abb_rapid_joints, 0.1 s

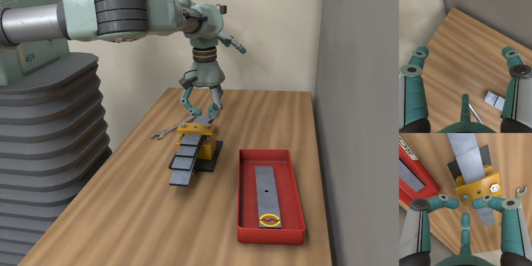R joints 97 -3 -106 76 -106 90 102, 501 89 966, 1 0 -100, -62 79 0, 27, tips 0 -22 132, 19 11 132, -18 11 132. L joints 97 74 -99 127 -157 95 0, 498 418 1040, 57 25 -78, 75 -55 37, 142, tips 0 81 147, 70 -41 147, -70 -41 147. Torso joints 410. Base. Camera 698 -824 1368, -21 87 -44, 98 21 -4
T_ROB_R: MoveAbsJ [96.6,-2.7,-106.2,76.0,-106.4,89.9,101.8], vmax, fine, tool0;
T_ROB_R: g_MoveTo 26.9;
T_ROB_R: Set_thumb [0.0,-21.8,132.3];
T_ROB_R: Set_index [18.9,10.6,132.4];
T_ROB_R: Set_middle [-18.0,10.6,132.1];
T_ROB_L: MoveAbsJ [96.5,74.0,-99.2,127.4,-157.3,95.1,-0.4], vmax, fine, tool0;
T_ROB_L: g_MoveTo 142.1;
T_ROB_L: Set_thumb [0.0,80.5,146.9];
T_ROB_L: Set_index [70.1,-40.6,146.9];
T_ROB_L: Set_middle [-70.1,-40.5,147.0];
Set_torso [410.3];
Set_base [0.0,0.0,0.0];

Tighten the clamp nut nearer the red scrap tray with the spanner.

T_ROB_R: MoveAbsJ [98.5,-2.5,-105.6,76.2,-105.2,91.3,99.5], vmax, fine, tool0;
T_ROB_R: Set_thumb [0.0,-21.7,132.3];
T_ROB_R: Set_index [19.3,10.2,132.2];
T_ROB_R: Set_middle [-18.1,10.8,132.1];
T_ROB_L: MoveAbsJ [95.3,73.7,-98.1,127.3,-155.6,96.1,5.1], vmax, fine, tool0;
T_ROB_L: g_MoveTo 123.1;
T_ROB_L: Set_thumb [0.0,69.1,146.8];
T_ROB_L: Set_index [60.1,-34.6,146.9];
T_ROB_L: Set_middle [-60.1,-35.1,146.8];
Set_base [0.1,0.0,0.0];
